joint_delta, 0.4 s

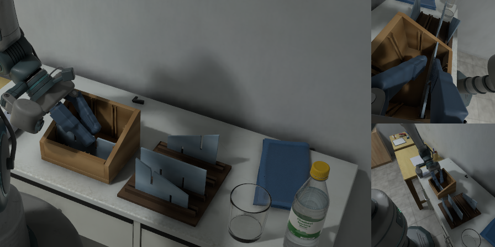R joints -31 57 103 -47 62 -19, 478 85 66, -2 -77 -64, -100 2 0, 16. Torso joints 254. Camera -361 -442 880, 74 27 -61, 39 -92 6

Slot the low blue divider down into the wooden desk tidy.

R500492505502502499498
